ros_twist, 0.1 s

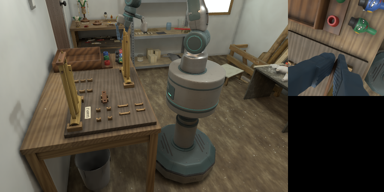R 442 -253 964, 34 2 -94, -94 -5 -34, 4. Base. Camera 515 975 1356, -15 -81 -56, -98 18 2

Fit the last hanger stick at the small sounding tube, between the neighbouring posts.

twist: {linear: {x: -0.001, y: 0.046, z: 0.005}, angular: {x: 0.00, y: 0.00, z: 0.00}}
gripper: {position: 0.000}
cmd_vel: {linear: {x: 0.000, y: 0.000}, angular: {z: 0.00}}
